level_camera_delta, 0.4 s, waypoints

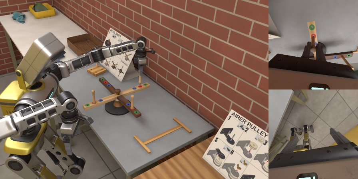R -245 808 809, 0 100 0, -10 0 -100, 110. L 49 881 1508, 0 100 0, 19 1 -98, 19. Base. Camera 1093, 1 56 83, 100 -1 0

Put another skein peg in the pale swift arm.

L501510499500500500491 B500500500
